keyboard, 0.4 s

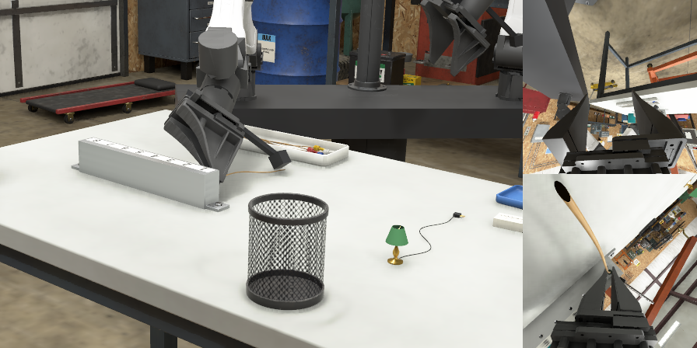R -48 360 1144, -17 37 -91, 54 -74 -40, 8. L 359 279 1646, -61 78 -11, 33 12 -93, 75. Camera 389, 1 30 96, 100 -3 0

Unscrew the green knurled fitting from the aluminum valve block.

R> i17 j21 x5
